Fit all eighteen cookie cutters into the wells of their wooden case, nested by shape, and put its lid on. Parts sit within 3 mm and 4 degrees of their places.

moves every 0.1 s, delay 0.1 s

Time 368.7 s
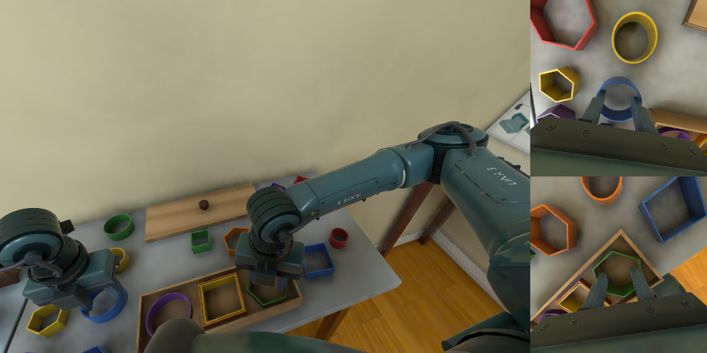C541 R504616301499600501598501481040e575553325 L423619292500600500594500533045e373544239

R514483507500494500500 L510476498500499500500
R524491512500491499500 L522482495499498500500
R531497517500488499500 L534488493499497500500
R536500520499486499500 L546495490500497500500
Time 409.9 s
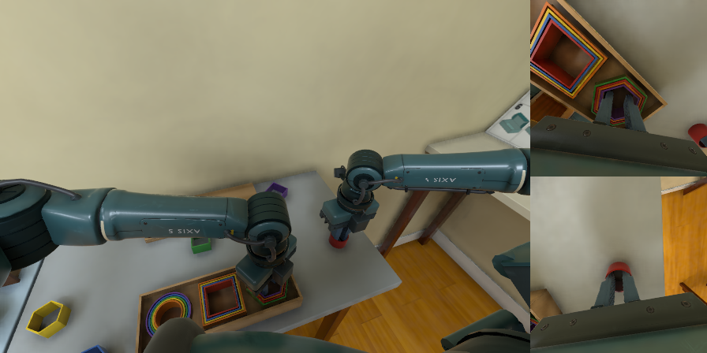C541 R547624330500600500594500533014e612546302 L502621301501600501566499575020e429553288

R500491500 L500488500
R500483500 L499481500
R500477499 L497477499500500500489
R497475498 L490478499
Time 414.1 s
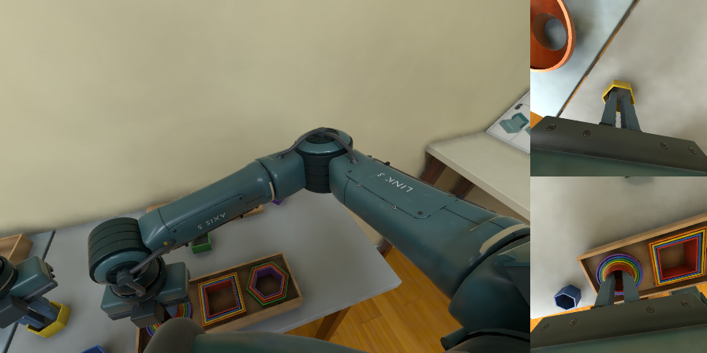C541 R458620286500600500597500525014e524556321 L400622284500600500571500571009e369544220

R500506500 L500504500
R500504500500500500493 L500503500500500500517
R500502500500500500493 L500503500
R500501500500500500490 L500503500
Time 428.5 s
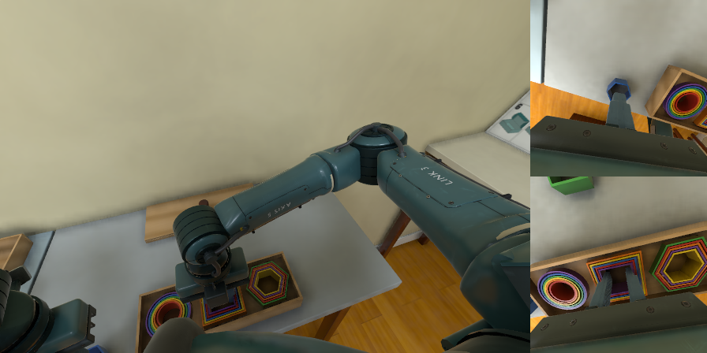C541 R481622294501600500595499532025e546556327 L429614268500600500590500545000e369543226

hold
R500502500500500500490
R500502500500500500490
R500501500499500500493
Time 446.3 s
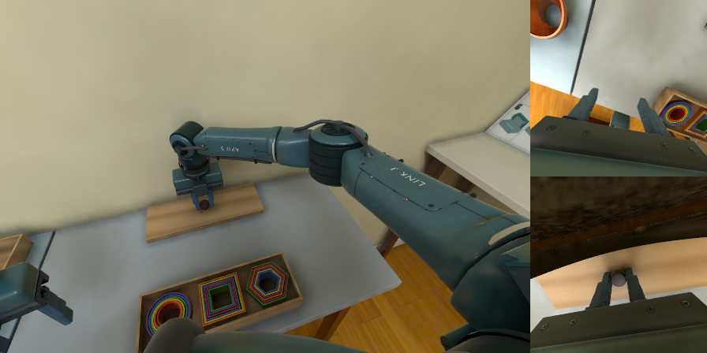C541 R461622354499600503594500533025e529554323 L415603274500600500587500549070e368540216

R500484500
R500478500
R500473500
R501473499
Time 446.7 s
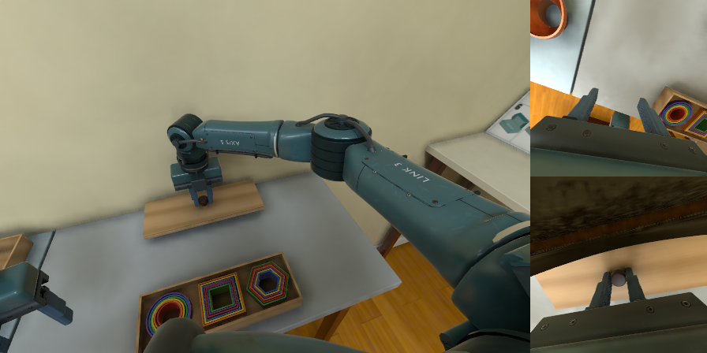C541 R461615354499600503594500533025e530549324 L415603274500600500587500549070e368540216

R502476495
R504481488
R507488477
R511494467
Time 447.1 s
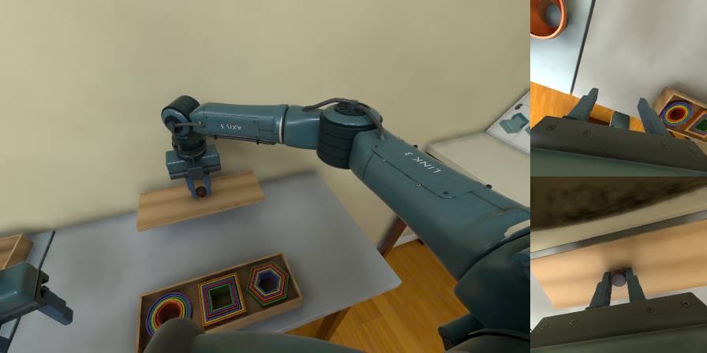C541 R462606351499600503594500533025e535545326 L415603274500600500587500549070e368540216

R514498458
R516499453
R517500450
R517501448
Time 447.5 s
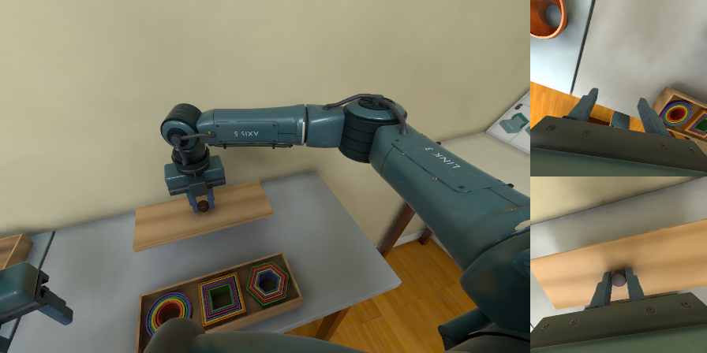C541 R468605334498600504594500533025e544545328 L415603274500600500587500549070e368540216

R517501448
R517501449
R516501454
R513502461
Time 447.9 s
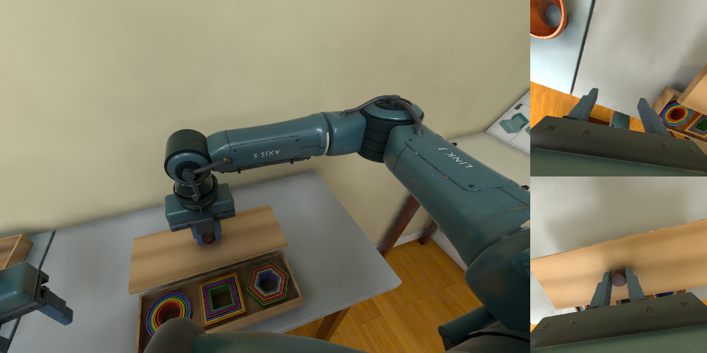C541 R475605313498600504594501533025e548546328 L415603274500600500587500549070e368540216

R509503473
R505504483
R502504492
R501503497
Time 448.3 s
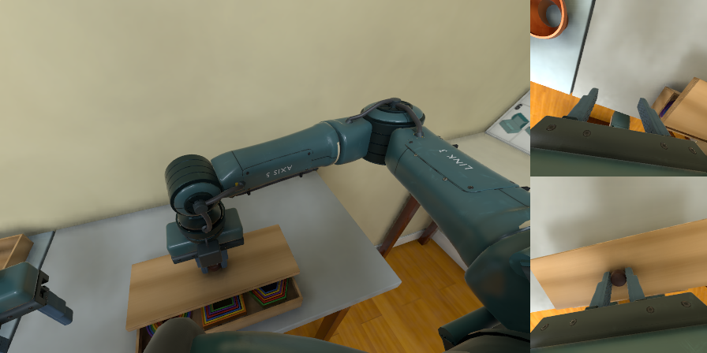C541 R478606303498600503594500533025e548547328 L415603274500600500587500549070e368540216

R500502499
R500501500
R500501500
hold
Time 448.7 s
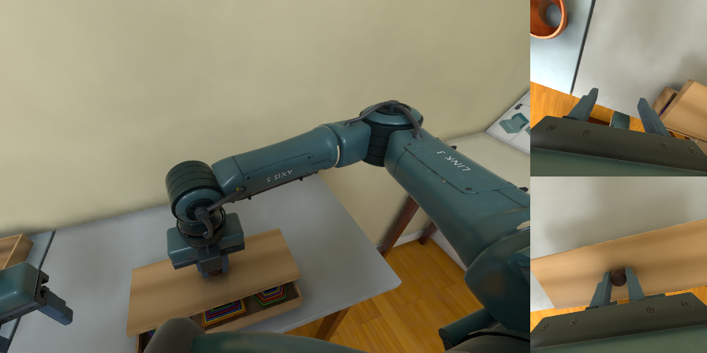C541 R478607302498600503594501533025e548548328 L415603274500600500587500549070e368540216

hold
hold
R501501496
R502503492
R504505486
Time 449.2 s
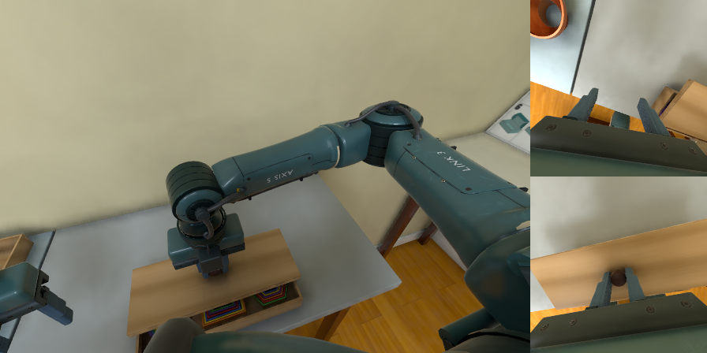C541 R478608301498600503594501533025e548548328 L415603274500600500587500549070e368540216

R505506483
R505506483
R504505488
R502503494
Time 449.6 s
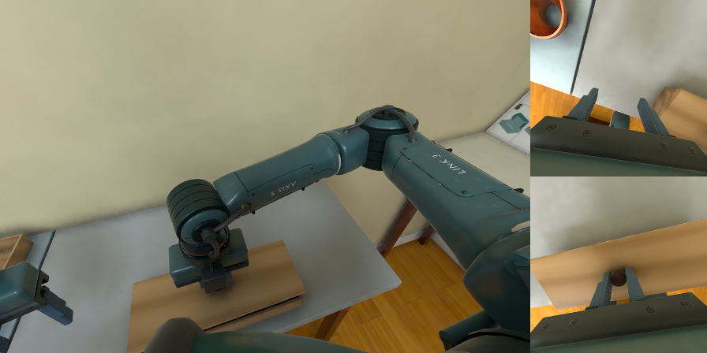C541 R480610295498600503594501533025e547550328 L415603274500600500587500549070e368540216

R501502498
R500503500
R500505500
R500505500
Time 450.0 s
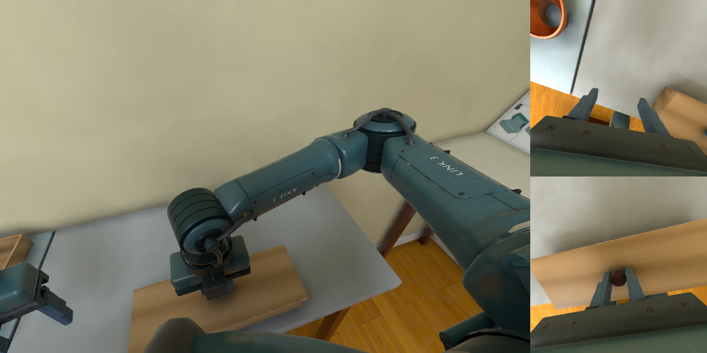C541 R481612294498600503594501533025e547551328 L415603274500600500587500549070e368540216

R500505500
R500505500500501500500
R500504500
R500502500
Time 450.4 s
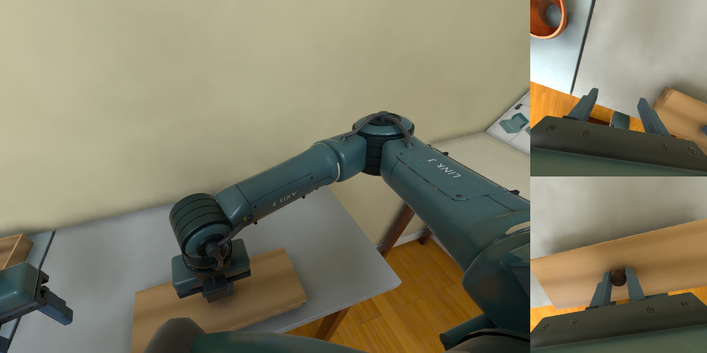C541 R481614294498600503594501533025e547552328 L415603274500600500587500549070e368540216

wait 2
R500502500500500500514
R500502500500500500513
R500502500
hold
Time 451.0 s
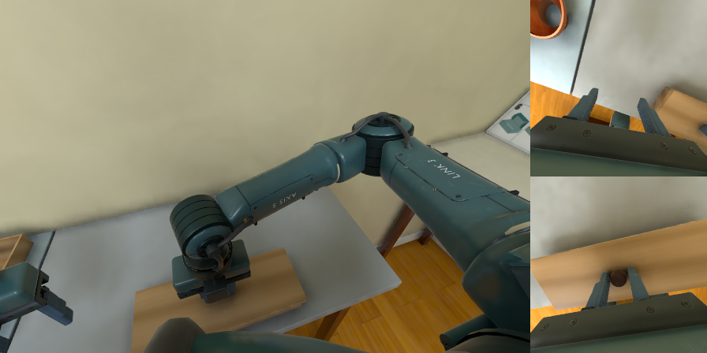C541 R481614294498600503594501533038e547552327 L415603274500600500587500549070e368540216

R500499500500500500532
R500496500
R500491500
R500486500
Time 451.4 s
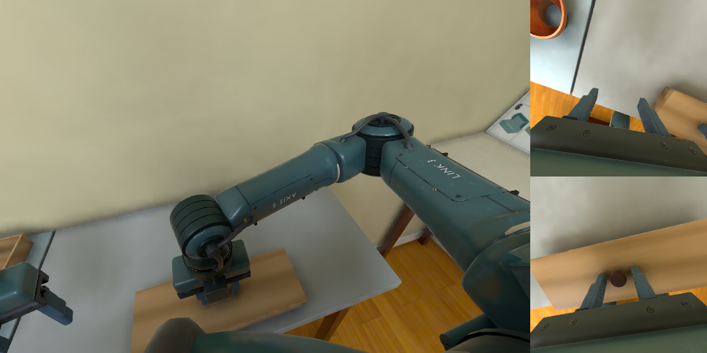C541 R481613294498600503594501533054e547551328 L415603274500600500587500549070e368540216

R501482500
R502478500
R506475501e505482502
R512474501
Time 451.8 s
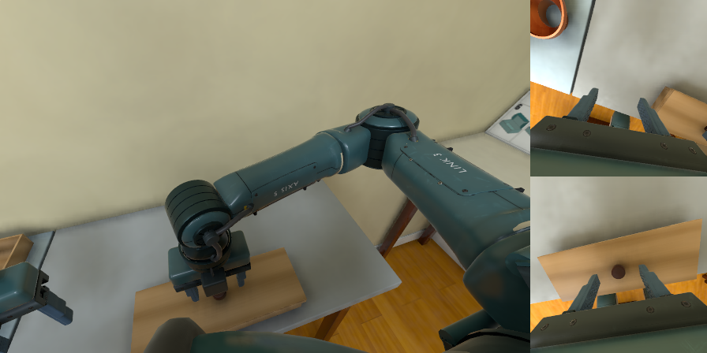C541 R481605294498600503594501533070e548546328 L415603274500600500587500549070e368540216

R521473502 Le499497500
R530474503
R536477504
R538481504
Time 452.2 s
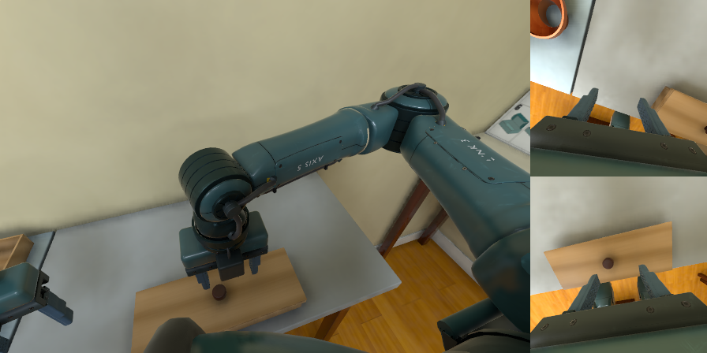C541 R491595295498600503594501533070e560540329 L415603274500600500587500549070e368540216

R536485504
R533490504
R526494504
R517498502
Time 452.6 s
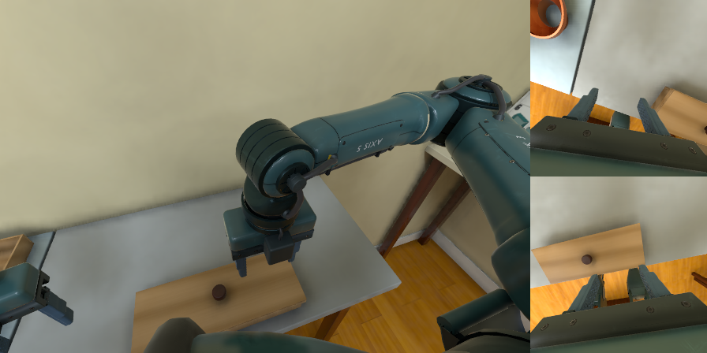C541 R505589297498600503594501533070e576538326 L415603274500600500587500549070e368540216

R508500501
hold
R501500500
hold
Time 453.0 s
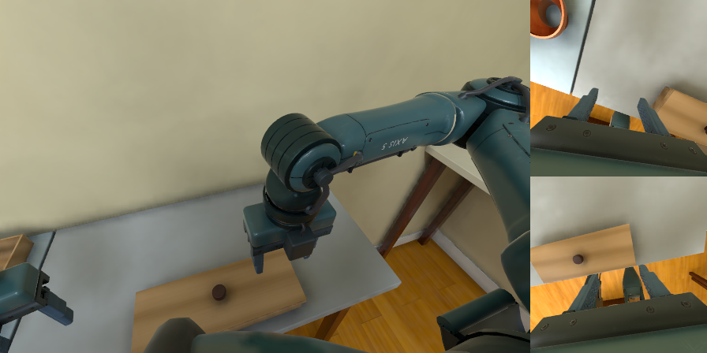C541 R508588297498600503594501533070e578538325 L415603274500600500587500549070e368540216

hold
hold
hold
hold
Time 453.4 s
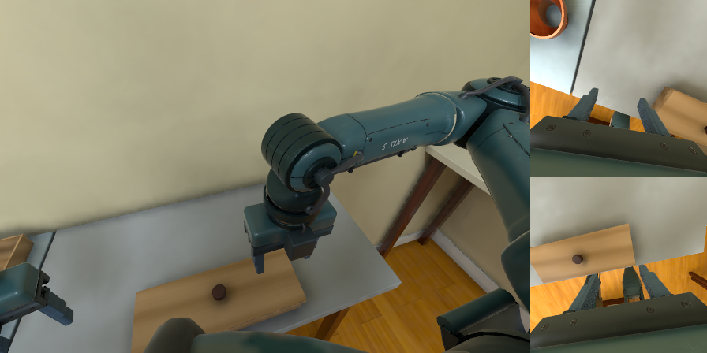C541 R509588297498600503594501533070e578538325 L415603274500600500587500549070e368540216

hold
hold
hold
hold
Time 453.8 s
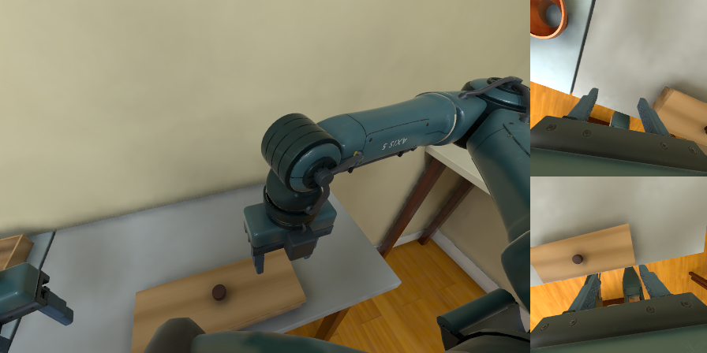C541 R509588297498600503594501533070e578538325 L415603274500600500587500549070e368540216

done
